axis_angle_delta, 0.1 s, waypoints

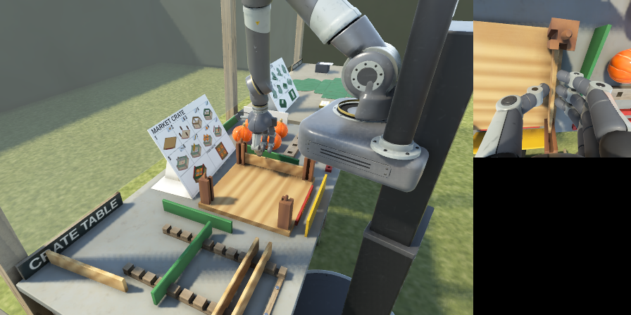R 447 -94 115, 2 -10 -99, 25 -96 11, 11, tips 0 -17 176, 30 17 178, 0 17 178, -30 17 178. Base. Camera -151 740 677, 57 -65 -51, -76 -65 -2

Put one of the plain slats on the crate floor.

position: 0.3 4.2 4.0; rotation: -0.01 0.03 1.00 7.7; gripper: 3.2; thumb: 0.0 -1.2 0.0; index: 0.0 1.1 0.0; middle: 0.0 1.0 0.0; ring: 0.0 0.9 0.0
base: 0.0 0.0 0.0
